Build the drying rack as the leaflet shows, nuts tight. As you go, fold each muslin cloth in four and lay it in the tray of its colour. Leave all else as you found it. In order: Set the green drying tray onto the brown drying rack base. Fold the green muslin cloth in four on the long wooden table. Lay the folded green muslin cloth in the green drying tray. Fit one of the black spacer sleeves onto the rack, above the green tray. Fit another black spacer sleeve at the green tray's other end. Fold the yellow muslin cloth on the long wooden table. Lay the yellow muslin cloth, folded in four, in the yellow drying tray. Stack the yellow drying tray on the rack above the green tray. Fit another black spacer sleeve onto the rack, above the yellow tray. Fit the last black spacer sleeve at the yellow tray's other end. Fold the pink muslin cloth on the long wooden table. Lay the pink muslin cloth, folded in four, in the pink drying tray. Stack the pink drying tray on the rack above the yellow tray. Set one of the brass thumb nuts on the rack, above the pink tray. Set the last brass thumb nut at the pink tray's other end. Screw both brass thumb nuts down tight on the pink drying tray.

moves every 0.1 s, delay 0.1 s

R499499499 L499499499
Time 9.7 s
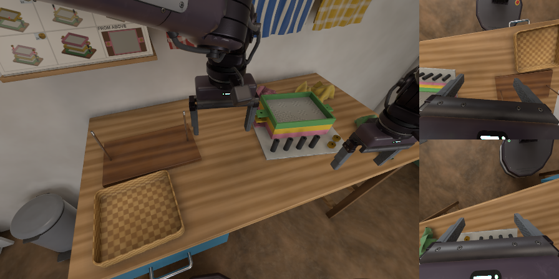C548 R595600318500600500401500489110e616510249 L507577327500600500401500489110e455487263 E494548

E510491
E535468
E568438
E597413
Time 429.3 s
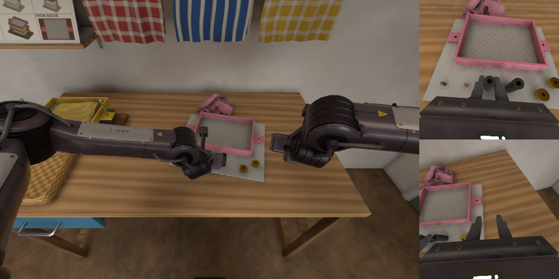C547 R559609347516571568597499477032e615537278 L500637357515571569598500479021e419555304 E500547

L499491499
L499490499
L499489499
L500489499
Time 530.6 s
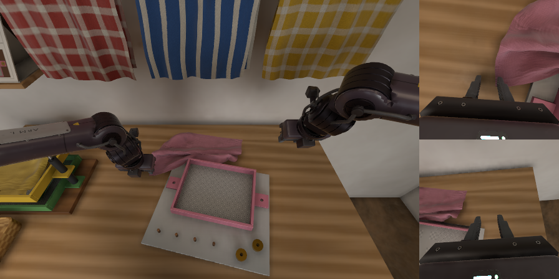C547 R562608349500587550600500501036e619532270 L440647344495595530600504501035e388551283 E500547

L498490497496495498500
L499490496496494497500
L498490495495494497500
L499490495495494498500e504493504
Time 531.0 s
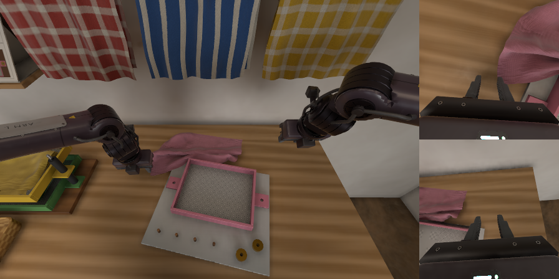C547 R562608349500587550600500501036e619532270 L439643343497597524600501510035e388550283 E500547

L499491496496494498500
L499493497497496498500
L499494497498497499500
hold
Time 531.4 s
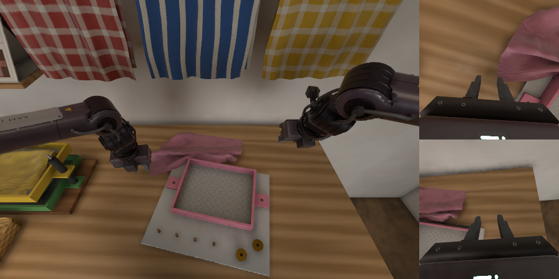C547 R562608349500587550600500501036e619532270 L439640342498598518599499517035e388548283 E500547

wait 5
L500500499
hold
hold
hold
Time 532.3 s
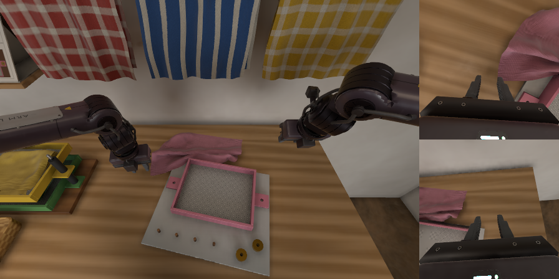C547 R562608349500587550600500501036e619532270 L439639342498598518598499518035e388548283 E500547

L501499499499497499500
L501499499499493498500
L502499500499489498500
L503499499499486498500
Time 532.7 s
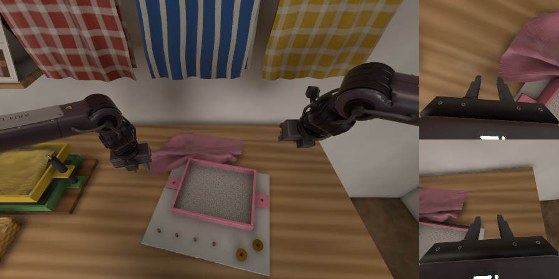C547 R562608349500587550600500501036e619532270 L439639342498599517597498523035e388548283 E500547

L504499499499484498500
L503499499499483498500
L503499499498483498500
L504498499498483498500
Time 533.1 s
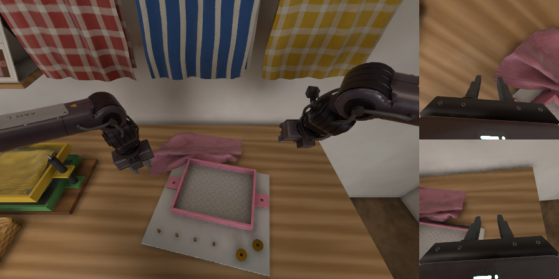C547 R562608349500587550600500501036e619532270 L440639342498599514588495548035e390549285 E500547

L504499499499482498500
L504499499499482497500
L503499499498483497500
Re499501502 L503499499498483498500e506499506
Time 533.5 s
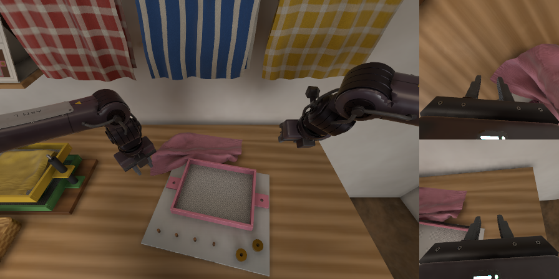C547 R562608349500587550600500501036e619532270 L442639342498599511571494570035e391550286 E500547

Re498497501 L504499499499482498500e507495506
L504500500499482498500e507494506
L503501500499483498500e507497506
L503502501499482499500
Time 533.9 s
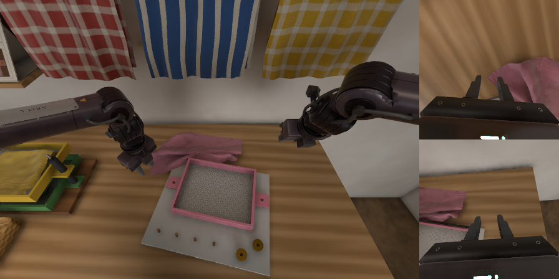C547 R562607349500587550600500501036e619531270 L444639342499600508550494586035e393548288 E500547

L503503500499482499500
L503502501499483499500
L503502501499483499500e505501505
L503503500499482499500e506495505
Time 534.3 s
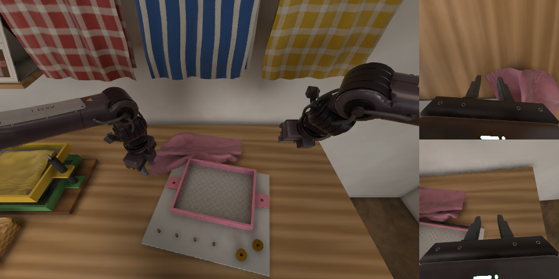C547 R562608349500587550600500501036e619531270 L445640343498600506525495597035e395550290 E500547

L503503500500482499500e508493506
L504502501500482499500e508493506
L503502500499482499500e508497506
L503503500499483499500
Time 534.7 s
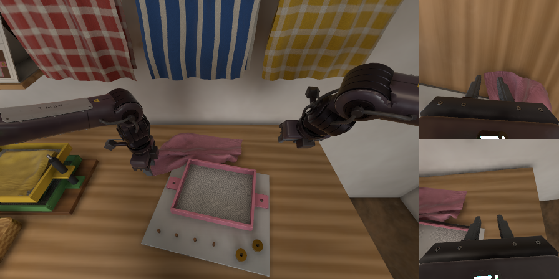C547 R562608349500587550600500501036e619531270 L447642344498600505497495600035e398547292 E500547

L502504500499487499500
L501506500500491499500
L501507499
L500506499
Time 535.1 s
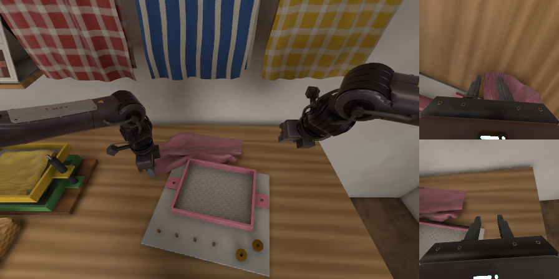C547 R562608349500587550600500501036e619531270 L448644344499600503480497598035e399549293 E500547

L500503499500500500500
L500501499
hold
hold
hold
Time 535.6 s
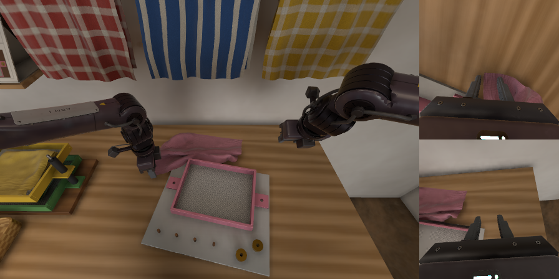C547 R562608349500587550600500501036e619531270 L448646344499600503479496598035e399550293 E500547

L500501499
L500502499
L500503499
L500502499
L500502499
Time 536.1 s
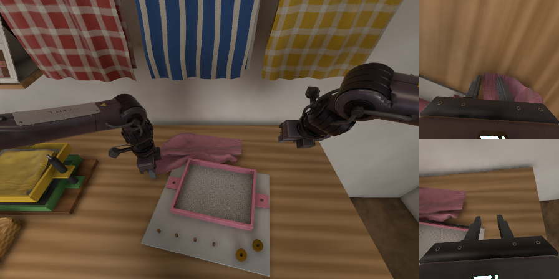C547 R562608349500587550600500501036e619531270 L448647344499600503479496598035e400550293 E500547

L500502499
hold
L500500499
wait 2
L499500499500500500495
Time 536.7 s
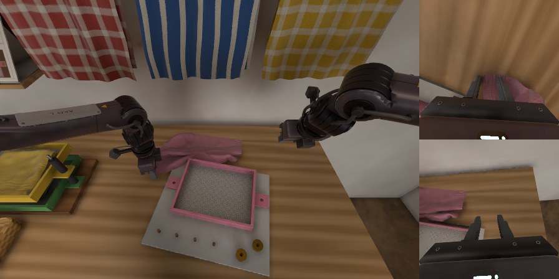C547 R562608349500587550600500501036e619531270 L448648344499600503479497598035e400551294 E500547

hold
hold
hold
L500500499500500500494
hold
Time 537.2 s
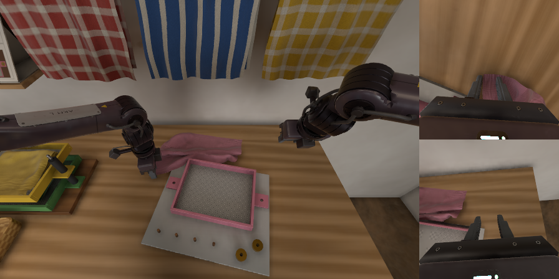C547 R562608349500587550600500501036e619531270 L448648344499600503479497598030e400551294 E500547

hold
hold
L500501499500500500494
hold
hold
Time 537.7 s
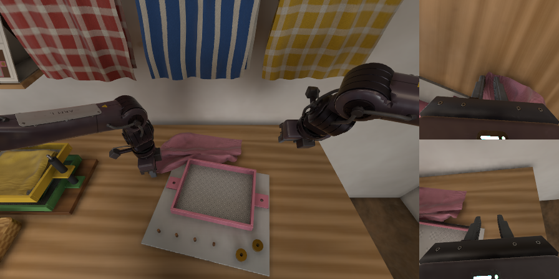C547 R562608349500587550600500501036e619531270 L448648344499600503479497598019e400551294 E500547

hold
L499501499500500500494
hold
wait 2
L500501498500500500494
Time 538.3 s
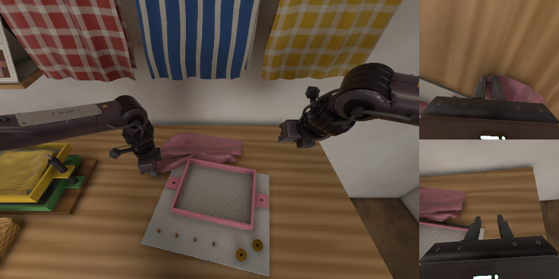C547 R562608349500587550600500501036e619531270 L448648344499600503479496598013e400551294 E500547

L500501498500500500494
L499501498500500499495
hold
hold
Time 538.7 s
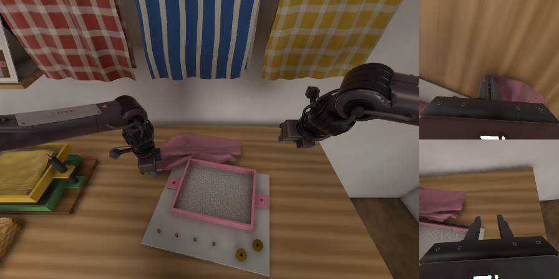C547 R562608349500587550600500501036e619531270 L448648344499600504479496598002e399551293 E500547

hold
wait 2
R500499499 L500494498
L500485498
R501498498 L501474499e502484500
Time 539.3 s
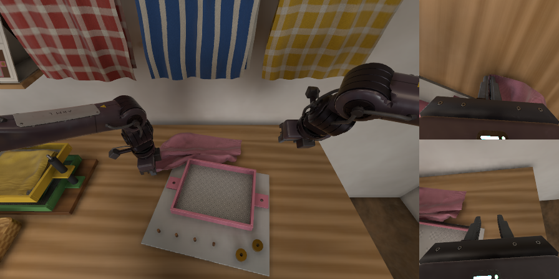C547 R562608349500587550600500501036e619531270 L448647344500600504479496598002e399551293 E500547

R501497497 L502468498500501500500e503477500
R502497495499499500500 L506464498501505499500e502475498
R503498494498498499500 L510464497503509497500e499473494
R503499493497497498500 L512465497504513496500e497477492
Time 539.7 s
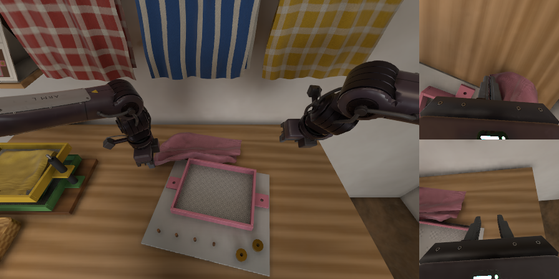C547 R563607349500587549600500501036e619531269 L449634344500600504482496598002e399541292 E500547

R503498493497496498500 L514464497504515495500
R503498493497496498500 L514465497505515495500
R504498492497496498500 L515465497505515495500
R503498492497496498500 L515465497505516495500
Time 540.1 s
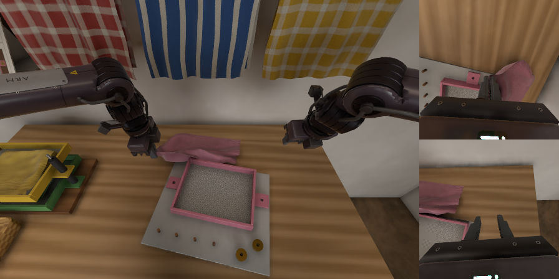C547 R564606346500589545600497507036e620531267 L455618343509599510502489599002e396533287 E500547

R503498492496497499500 L515465496505516495500
R504498492496497499500 L515465496505515495500e497488492
R504498493497496498500 L515465497505515495500
R504498493497496498500 L515466497505515495500
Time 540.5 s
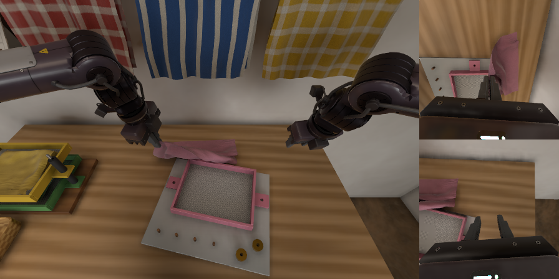C547 R566606343499591541599496511036e621531266 L461605342518597514522482596002e393528283 E500547

R503498493497496498500 L514469497506515496500
R502499494497496498500 L515473497508515498500
R502500494497497499500 L515477497509514500500
R502500495498497499500 L515478498510514501500
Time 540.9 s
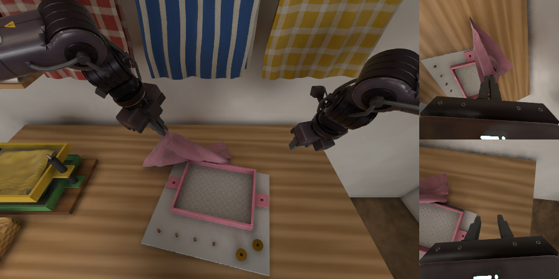C547 R568605341500593536598493518036e621530265 L468591341527595518542472586002e392525280 E500547

R502499495498497499500 L516478499510514500500
R502499494498496499500 L516478498510514500500e503491497
R502499494498496499500 L515478498510514500500e502491496
R502500494497496499500 L515478498510514500500
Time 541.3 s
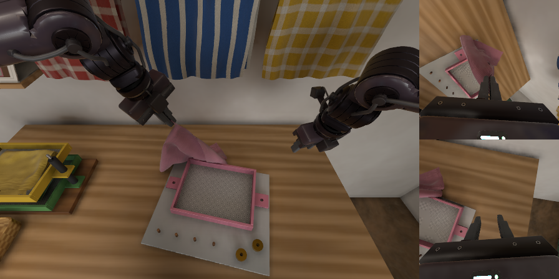C547 R569605339499595533597493524036e621531265 L476580341532591526561459568002e393521279 E500547

R502500495497497499500 L515478498510514500500
R502500495498497499500 L515478498510513500500
R502499495498496499500 L515478497510513500500
R502499494498496498500 L515478497510514500500
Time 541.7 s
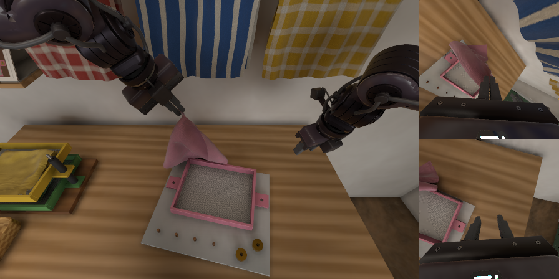C547 R570606337499596529595492529036e621531264 L483571340537587532573451547002e394518277 E500547

R502499495498497498500 L515478497510514500500
R502499495497497499500 L515478497510514500500
R502499495497497499500 L515478497510514500500
R502499495498497499500 L515478498510514500500
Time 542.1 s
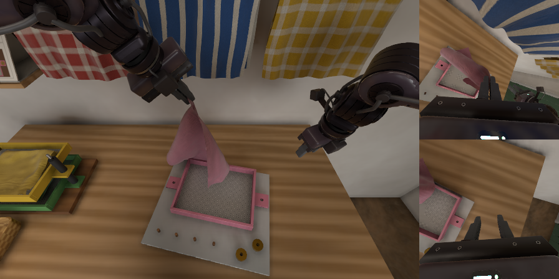C547 R571605335499597525593492535036e621530264 L490561339544582537581446522002e395516277 E500547

R502499495498496499500 L515478498510514500500
R502500494498496499500 L515477497511513500500
R501500494498496499500 L515478497511513500500
R501499494497496499500 L515481497512512502500
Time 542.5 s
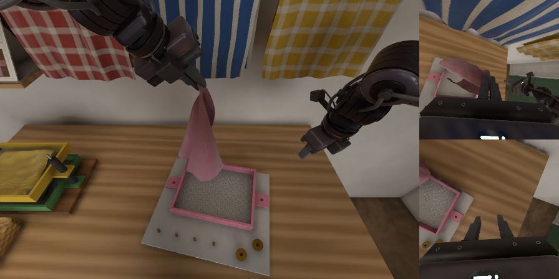C547 R572605333500598522591491540036e621530264 L497552339552576539583445496002e396514276 E500547

R502499495497496499500 L514483498513510503500
R502500495498496499500 L513484498513509504500
R502500494498495499500 L513484498513509504500
R502499494498495499500 L514484498514509504500
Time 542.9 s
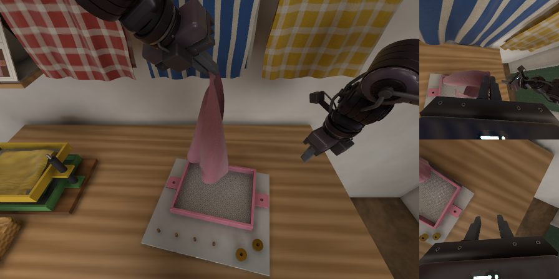C547 R573606331500598518588492546036e621530264 L503544338555571544583452473002e398511276 E500547

R501499494498496500500 L514484498514510504500
R501499495498496500500 L513484498514510504500
R502499495498495499500 L513484498514509503500
R502499494498495499500e498495501 L513484498514509503500
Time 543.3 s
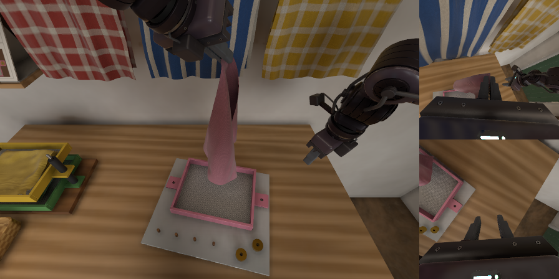C547 R574606329499599515585493553036e622530263 L510537338558565550580465452002e401508276 E500547

R501499494498496499500 L514484498514509504500
R501499495498496499500 L513484498514509504500
R502500494498495499500 L513484498513510504500
R501500495498495499500 L512485498512509503500e506494498
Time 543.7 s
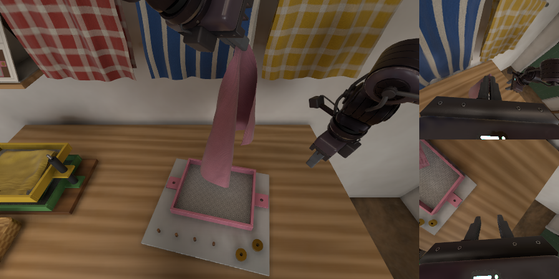C547 R575606327500599512581494559036e622530263 L516531338561557554574482435002e404505276 E500547

R501499495498496500500 L511486498511508503500
R501499496499497500500 L508489497510506502500
R501499497499498499500 L505492498507504501500
L502495498
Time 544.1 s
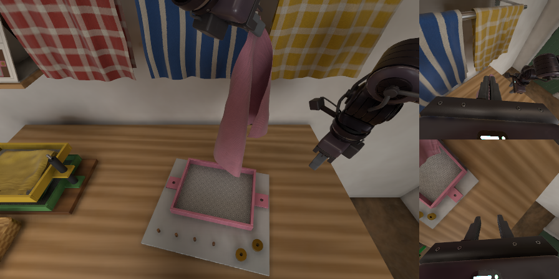C547 R576606326499600509577495563036e622530262 L521525338565552556567496426002e406503275 E500547

L500498499501501500500
hold
hold
hold
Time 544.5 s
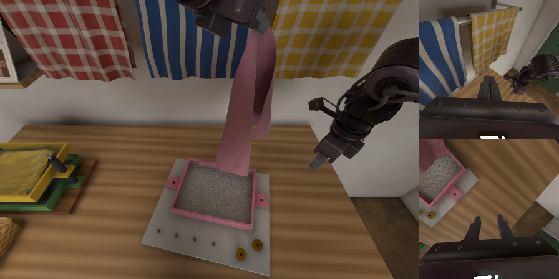C547 R576606325500600508576495565036e622529263 L522524338566550556565500424002e406503275 E500547

hold
L498500498
hold
L498499498
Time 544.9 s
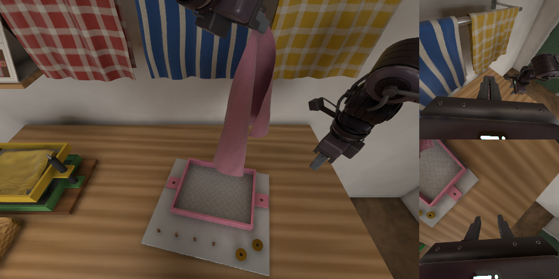C547 R576606325500600508576495564036e622529263 L522524337566550556565500424002e406503275 E500547

hold
hold
hold
hold
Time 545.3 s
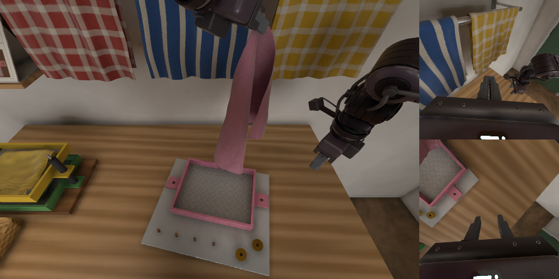C547 R576606325500600508576495564036e622529263 L522524337566550556565500424002e406503275 E500547

hold
hold
hold
hold
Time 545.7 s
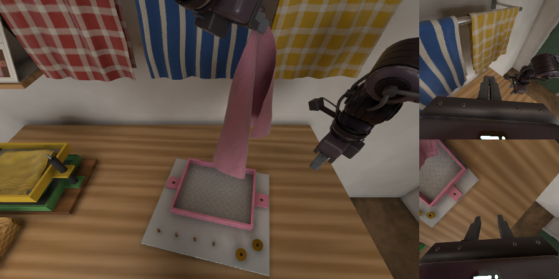C547 R576606325500600508576495564036e622529263 L522524337566550556565500424002e406503275 E500547

hold
hold
hold
hold
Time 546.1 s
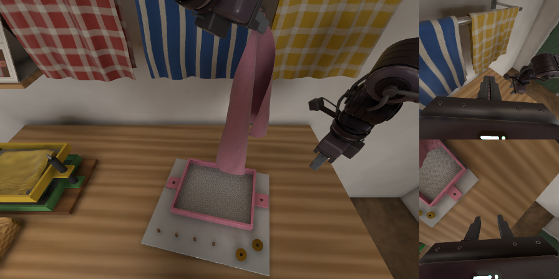C547 R576606325500600508576495564036e622529263 L522524337566550556565500424002e406503275 E500547

hold
hold
hold
hold
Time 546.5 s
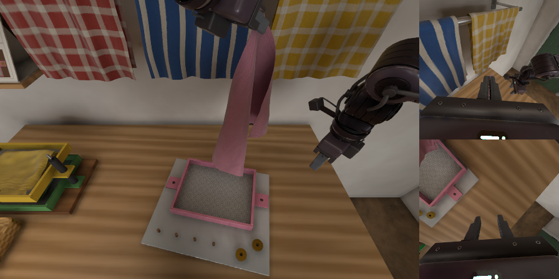C547 R576606325500600508576495564036e622529263 L522524337566550556565500424002e406503275 E500547

hold
hold
hold
hold
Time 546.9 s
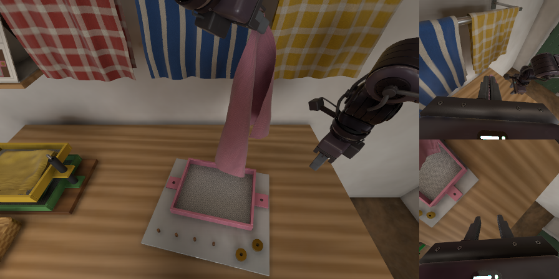C547 R576606325500600508576495564036e622529263 L522524337566550556565500424002e406503275 E500547

hold
hold
hold
hold
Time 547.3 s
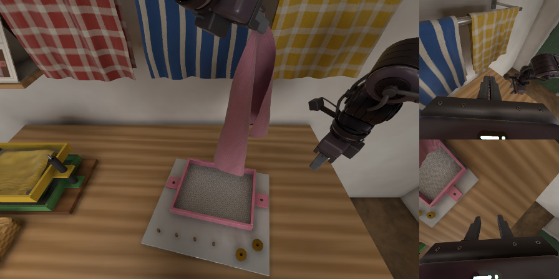C547 R576606325500600508576495564036e622529263 L522524337566550556565500424002e406503275 E500547

hold
hold
hold
hold
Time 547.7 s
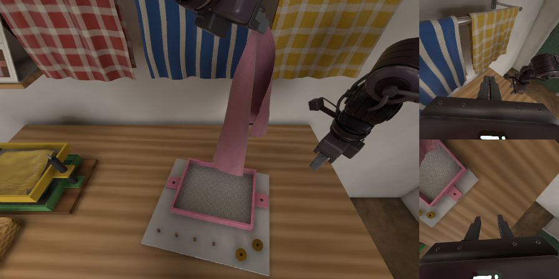C547 R576606325500600508576495564036e622529263 L522524337566550556565500424002e406503275 E500547

hold
hold
hold
hold
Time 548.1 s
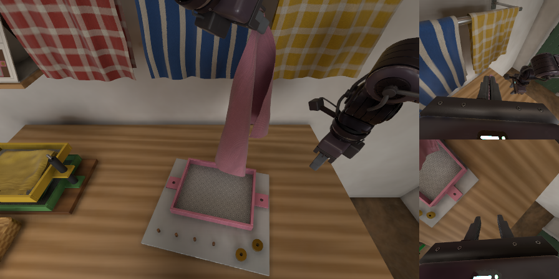C547 R576606325500600508576495564036e622529263 L522524337566550556565500424002e406503275 E500547

hold
hold
hold
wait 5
B499502500
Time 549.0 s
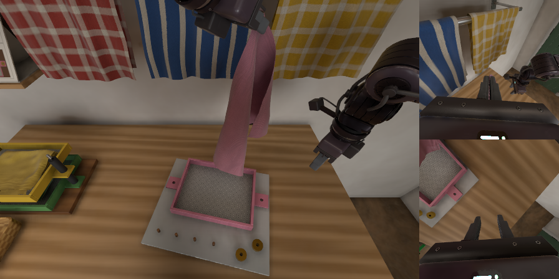C547 R576606325500600508576495564036e622529263 L522524337566550556565500424002e406503275 E500547

B495507500
B490514500
L495498496500500500500 B485522500
B481529500
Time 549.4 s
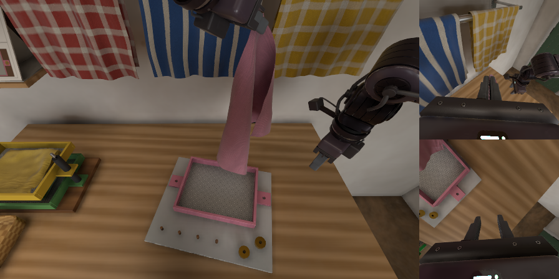C547 R575606325500600508576495564036e621529263 L522524337566550556565500424002e405503275 E500547

L496498497 B476535500
B472540500
B469545500
B467549500
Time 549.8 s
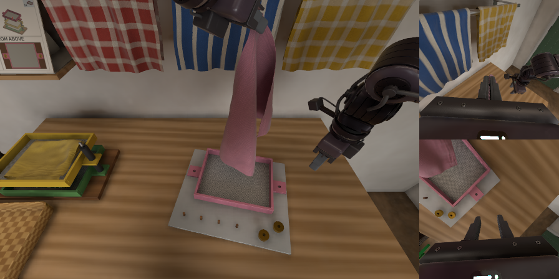C547 R576606325500600508576495565036e624529264 L522524337566550556565500424002e407503276 E500547

B464552500
B462554500
B461556500
B461557500
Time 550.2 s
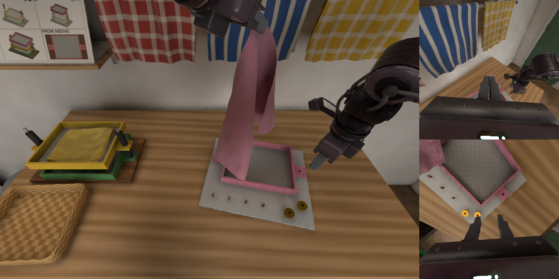C547 R576606325500600508576495565036e625529265 L522524337566550556565500424002e408503277 E500547

B461557500
B462555500
B464552500
B467549500
